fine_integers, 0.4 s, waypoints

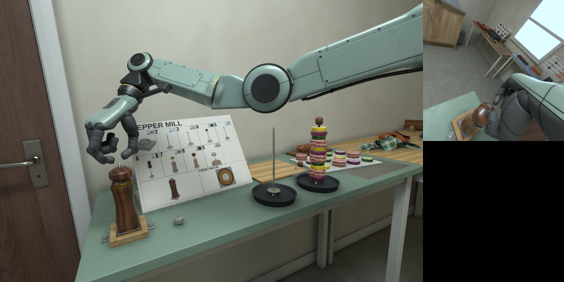R 814 135 194, 0 0 -100, 23 97 0, 7, tips 22 38 128, 24 75 131, 8 53 90, -13 49 79. Base. Camera 404 488 325, 40 -90 -19, -92 -39 -6
81360,13483,19401,3672,31177,-40,708,2228,3779,12847,2382,7527,13066,820,5266,8978,-1339,4850,7945,0,0,0

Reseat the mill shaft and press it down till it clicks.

81376,13487,20946,5519,30710,750,653,2238,3781,12849,2380,7534,13071,819,5280,8983,-1341,4794,7950,39,0,0
